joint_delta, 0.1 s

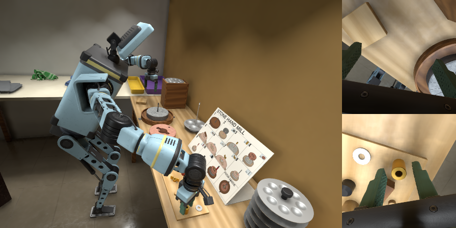R joints 123 75 -114 55 -78 76 -149, 444 -706 841, 0 0 -100, -80 -61 0, 40. L joints 121 72 -83 131 97 -97 -83, 380 311 965, 0 0 -100, 61 -80 0, 110. Torso joints 391. Base. Camera 230 -1137 1476, 21 87 -45, 98 -18 11

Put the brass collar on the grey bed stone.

R481496500495509482497500 B500500500
